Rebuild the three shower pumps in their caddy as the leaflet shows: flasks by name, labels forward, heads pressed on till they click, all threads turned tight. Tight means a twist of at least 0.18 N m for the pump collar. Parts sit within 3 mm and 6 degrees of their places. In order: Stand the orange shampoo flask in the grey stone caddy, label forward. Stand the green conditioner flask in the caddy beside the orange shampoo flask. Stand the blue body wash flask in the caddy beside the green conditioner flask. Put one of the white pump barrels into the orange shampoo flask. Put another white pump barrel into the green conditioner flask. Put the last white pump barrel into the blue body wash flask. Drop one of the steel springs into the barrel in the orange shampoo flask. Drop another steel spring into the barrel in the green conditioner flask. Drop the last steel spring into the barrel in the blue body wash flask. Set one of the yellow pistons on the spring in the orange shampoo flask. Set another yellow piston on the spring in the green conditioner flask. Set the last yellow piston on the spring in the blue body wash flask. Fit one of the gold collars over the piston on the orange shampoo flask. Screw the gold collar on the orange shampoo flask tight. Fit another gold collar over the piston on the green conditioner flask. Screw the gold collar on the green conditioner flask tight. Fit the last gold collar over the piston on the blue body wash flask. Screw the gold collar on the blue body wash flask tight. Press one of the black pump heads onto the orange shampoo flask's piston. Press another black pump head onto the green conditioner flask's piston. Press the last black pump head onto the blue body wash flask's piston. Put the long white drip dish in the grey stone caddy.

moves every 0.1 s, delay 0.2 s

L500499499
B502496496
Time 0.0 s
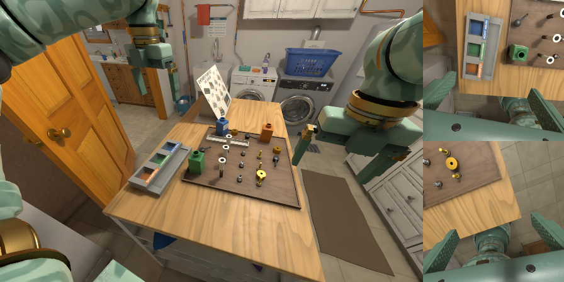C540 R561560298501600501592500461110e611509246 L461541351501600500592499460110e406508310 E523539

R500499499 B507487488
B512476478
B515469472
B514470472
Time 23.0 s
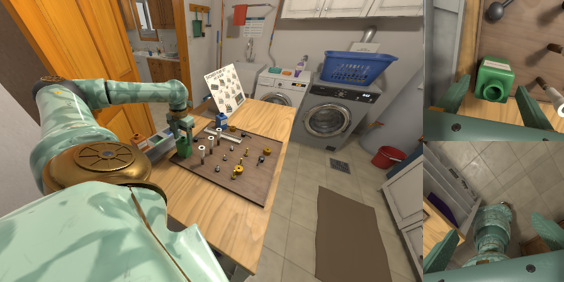C540 R589560255501600500557500418110e604509184 L469602371500600500583500444070e409534332 E555539

hold
L500499499500500500480
hold
hold
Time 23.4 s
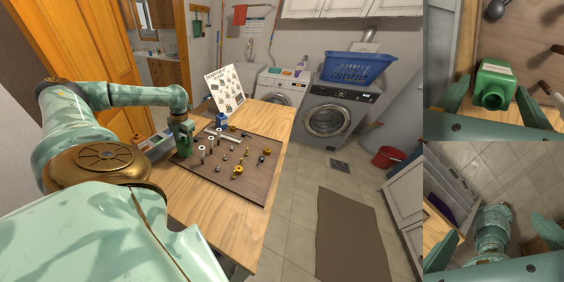C540 R589560255501600500557500418110e604509184 L469605371500600500583500444067e409535332 E555539

L500499500500500500497
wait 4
L499486500
L498472500500502500500
L494465502500506500500
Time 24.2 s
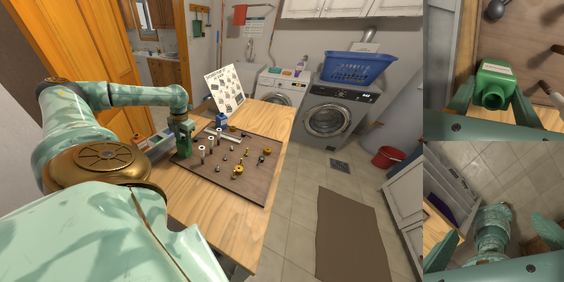C540 R589560255501600500557500418110e604509184 L469604371500600500583500444052e409535332 E555539

L491465504500511500500
L487470507500515500500
L485477508499518500500e494501494
L483483508499518500500e495503495
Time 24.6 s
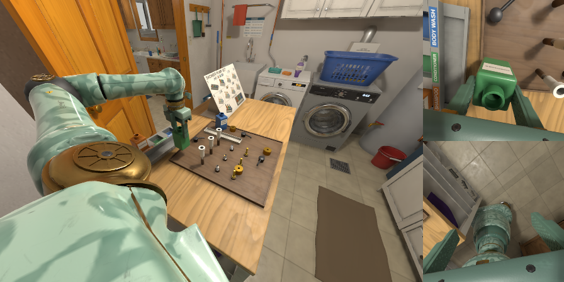C540 R589560255501600500557500418110e604509184 L466590373500600500576500435052e408533330 E555539

L483485508500519500500
L483487508500519500500
L483489508500519500500
L484491508500519500500
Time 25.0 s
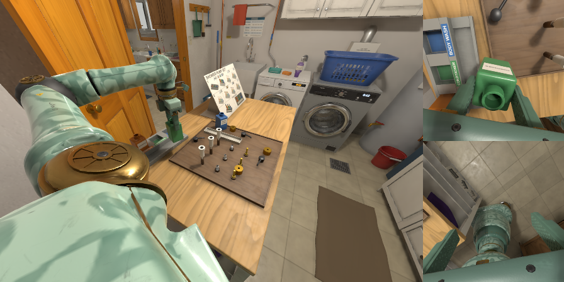C540 R589560255501600500557500418110e604509184 L459583376500600500556500417052e405533328 E555539

L483492508500519501500
L483492508500519501500
L483492508500519500500
L483492508500519500500e499506500
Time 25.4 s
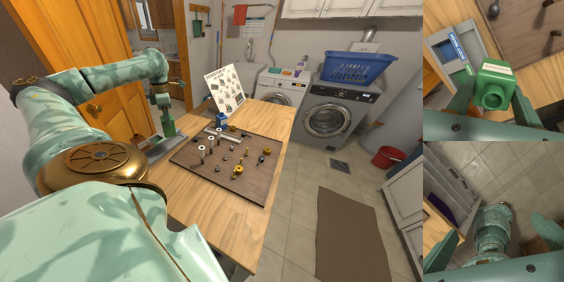C540 R589560255501600500557500418110e604509184 L453579380500600500531500405052e404533326 E555539

L483492508500519500500
L484493509500519500500
L484493508500519500500
L483494508500519501500
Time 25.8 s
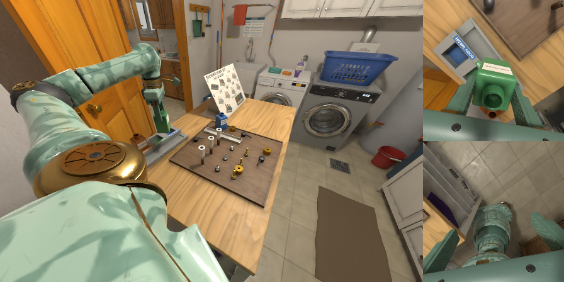C540 R589560255501600500557500418110e604509184 L446576383500600500504500400052e403535326 E555539

L483495508500519501500
L483498508500519500500
L483501508500518500500
L484505508500518500500e500510501
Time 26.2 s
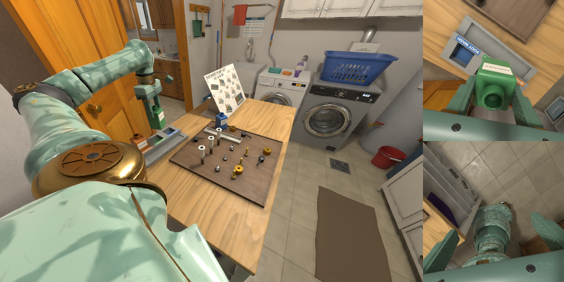C540 R589560255501600500557500418110e604509184 L439574387500600499476499403052e403536326 E555539

L486510507500517500500
L487519507500516500500
L487527506500514500500
L491530504501510500500
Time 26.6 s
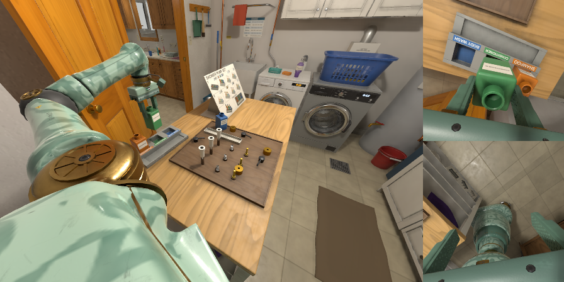C540 R589560255501600500557500418110e604509184 L433578391500600499453500412052e404539326 E555539

L495527501501505500500
L498519500
L499511500
L500505499500500500500
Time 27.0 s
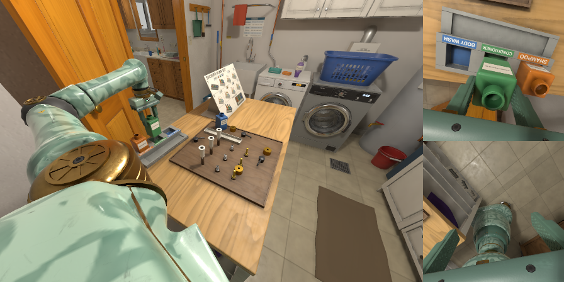C540 R589560255501600500557500418110e604509184 L429590392500600500442500418052e403543325 E555539

L500501499
hold
hold
L501505500e500505499
L501510500
